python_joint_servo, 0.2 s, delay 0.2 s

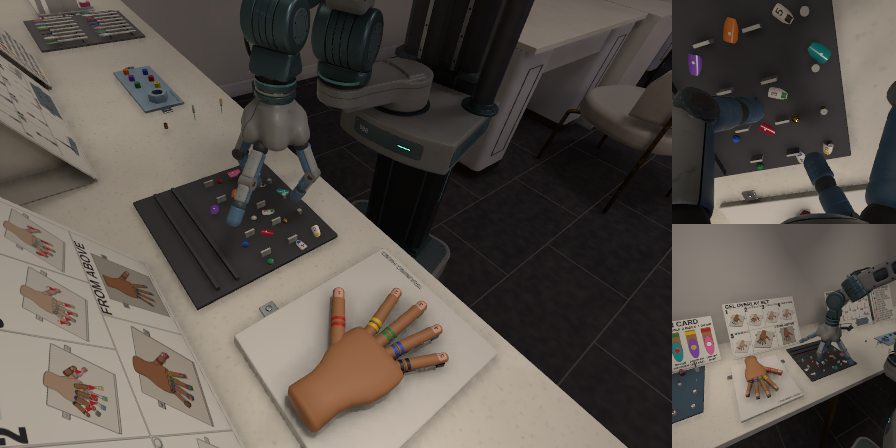R joints 21 -34 0 134 0 42 -92, 493 8 82, 7 2 -100, -27 96 0, 58, tips 0 -36 157, 124 0 138, 0 40 157, -124 0 138. Torso joints 539. Base. Camera 860 379 510, -60 -38 -70, -61 79 9
arm.servo_j([0.369, -0.601, -0.006, 2.335, -0.008, 0.735, -1.602])
arm.gripper.move(0.058)
arm.move_thumb(0.000, -0.036, 0.157)
arm.move_index(0.124, 0.000, 0.138)
arm.move_middle(0.000, 0.040, 0.157)
arm.move_ring(-0.124, 0.000, 0.138)
torso.move(0.539)
base.move(0.000, 0.000, 0.000)

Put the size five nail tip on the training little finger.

arm.servo_j([0.525, -0.628, -0.084, 2.452, -0.030, 0.681, -1.841])
arm.gripper.move(0.022)
arm.move_thumb(0.000, -0.017, 0.158)
arm.move_middle(0.000, 0.021, 0.158)
